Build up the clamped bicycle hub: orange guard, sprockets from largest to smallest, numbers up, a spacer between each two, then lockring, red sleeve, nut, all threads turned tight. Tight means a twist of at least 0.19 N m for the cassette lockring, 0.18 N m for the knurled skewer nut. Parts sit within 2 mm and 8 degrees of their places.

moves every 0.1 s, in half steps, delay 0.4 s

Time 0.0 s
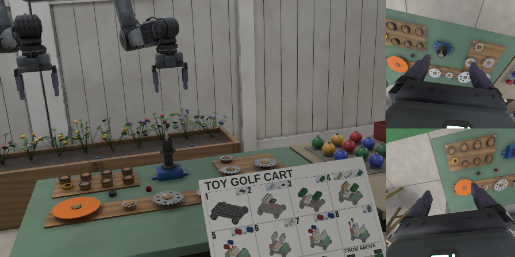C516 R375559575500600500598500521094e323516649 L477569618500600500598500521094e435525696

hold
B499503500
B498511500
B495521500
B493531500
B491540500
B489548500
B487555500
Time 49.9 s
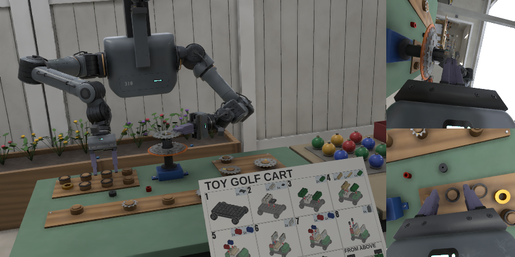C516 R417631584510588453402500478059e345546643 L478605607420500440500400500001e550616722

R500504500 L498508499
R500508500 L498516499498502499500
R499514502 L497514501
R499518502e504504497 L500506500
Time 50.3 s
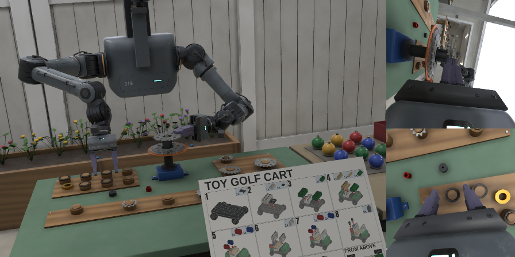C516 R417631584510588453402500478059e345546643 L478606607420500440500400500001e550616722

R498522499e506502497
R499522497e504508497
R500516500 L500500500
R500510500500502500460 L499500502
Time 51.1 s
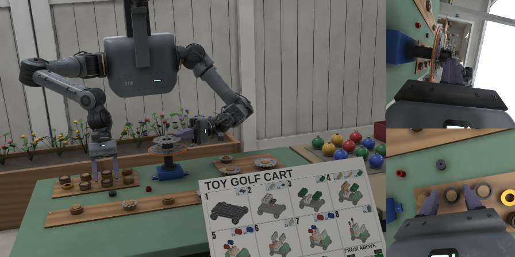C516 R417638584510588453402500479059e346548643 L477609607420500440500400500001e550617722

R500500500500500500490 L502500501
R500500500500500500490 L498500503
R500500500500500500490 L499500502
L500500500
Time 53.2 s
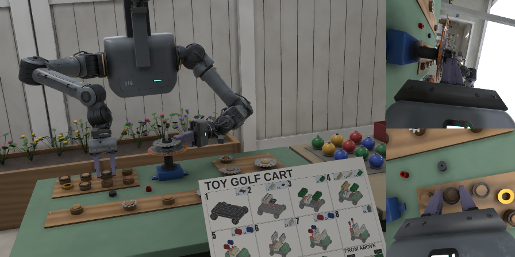C516 R417634584510588453402500479042e346546643 L477612607420500440499400500004e549617723

R557442534500488500500 L509500505
R561442530500488500500e537464495 L516500512
R563442522502488501500e546460496 L527500517500500500540
R567444512502490501500 L539500520498502495540
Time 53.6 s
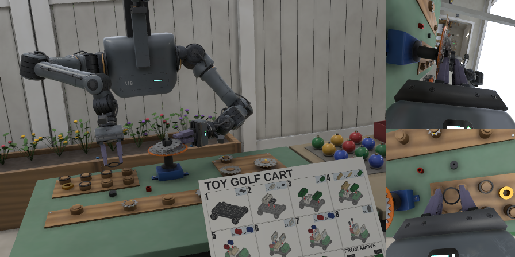C516 R425624589513588454404500473042e348542643 L477612607420500440500400500013e549617723

R570444507500492500500 L551502519497506485540
R571444503498492499500 L565508511496510470540
R572448502500492500500 L576516504494512458540
R570456502500492500500 L582524498492516449540
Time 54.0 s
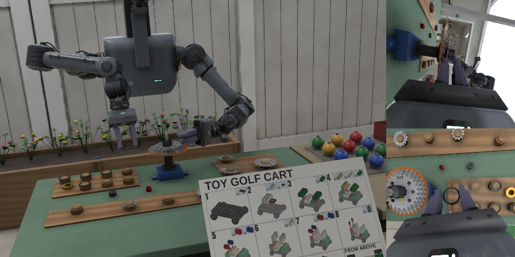C516 R438611595517588456407500464042e356534642 L482612610420500440499400501013e551617726

R567470508500494500500 L585528492489518446540
R565484511498494499500 L586528491490518444540
R558498514 L587528492491516442537
R546508512500498500500 L590526491491516442500
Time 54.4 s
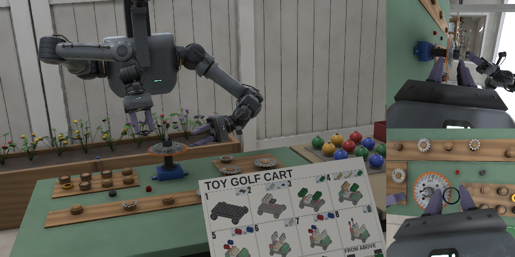C516 R454599596520588457409500458042e368528641 L497614612418519446474404506042e562606726

R534514510500498500500 L590526491493518443500
R518522505e516504500 L588526490493518443500
R505526503 L588526490490518444500
R499526502 L590526491490518444500
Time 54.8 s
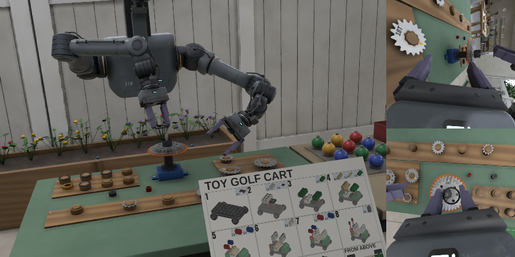C516 R467596598522588457411500455042e381526641 L514620610424546453441421517086e569590718

R500526500 L591524489491516442500
R501524498 L585520488491516447500
R500522500 L575516489493514455500
R499516502 L552512493495510468500
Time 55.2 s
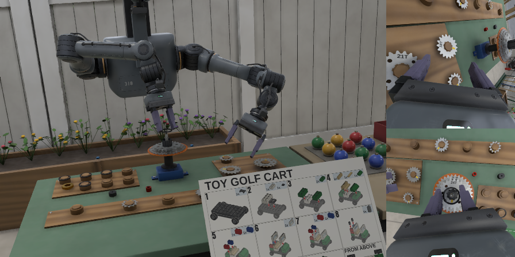C516 R472601600522588457411500454042e385527641 L537626608447574459415459534094e571578711

R498508499 L530508496497506480500
L513504498
R500500500 L503500499499500497500
hold
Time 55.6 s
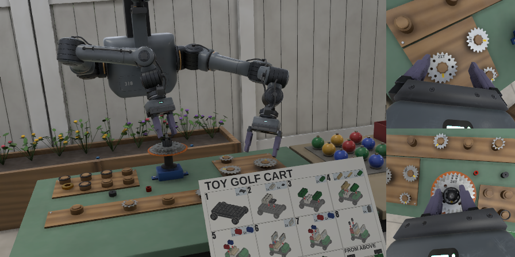C516 R472606600522588457411500454042e386530640 L555630606473587458411494545094e571571708

hold
R500500500 L500500500
hold
R500502500 L500502500
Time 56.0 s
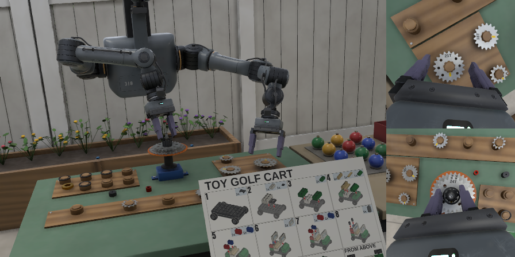C516 R472607600522588457411500454042e385531640 L557631605478588458412500547094e571570708

R500508500 L500506500
R500510500 L499512502
L499518502
L501522503
R498500499 L500524500
L500520500
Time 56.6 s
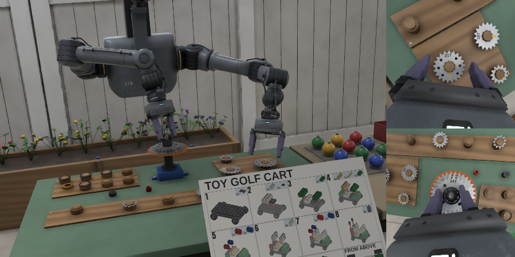C516 R472608600522588457411500454042e386531640 L557632605478588458412500547094e571571708

R502500497 L500514500
R503502499 L500508500
R502502501
R501502503 L500500500500500500460
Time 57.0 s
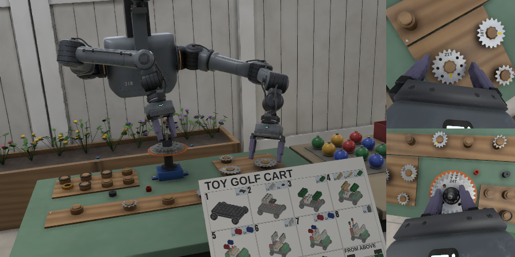C516 R471608599522588457411500454042e385532640 L557636606478588458412500547094e571572708

R497500501 L500498500500500500460
L500500500500500500460
R500500500
R501502498 L500500500500500500460
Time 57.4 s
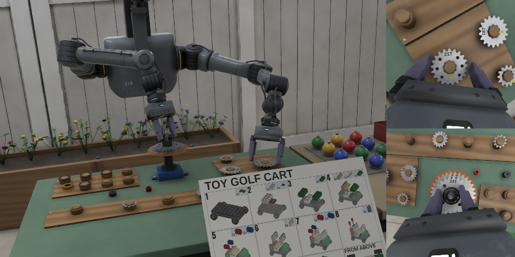C516 R472608599522588457411500454042e386532640 L557638606478588458412500547094e571573708

L500500500500500500490
R500502500 L500500500500500500490
L500500500500500500490
hold
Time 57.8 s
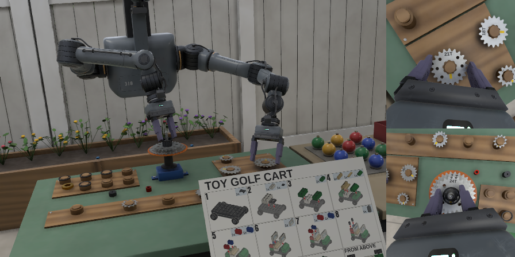C516 R471608599522588457411500454042e385532640 L557638606478588458412500547085e571573708

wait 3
R500504500
R500508500
R500514500
R500518500
R500516500 L500496500
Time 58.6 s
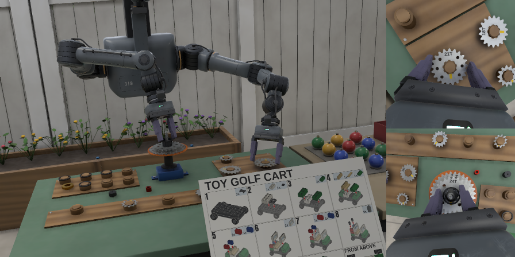C516 R471609599522588457411500454042e386532640 L557638606478588458412500547084e571573708

R500510500500500500513 L500494500
L500488500
R500502500 L498480499
L494472499500498500500
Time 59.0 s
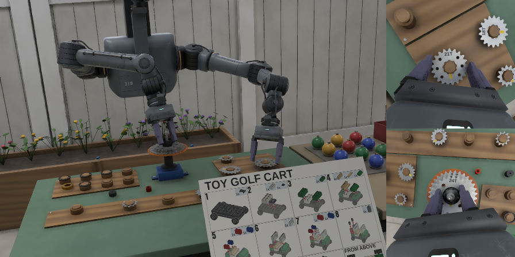C516 R472612599522588457411500454042e386534640 L557638606478588458412500547084e571573708

L486464501
L467446502500496500500
L448430503500494500500
R498492503 L435418505500492500500
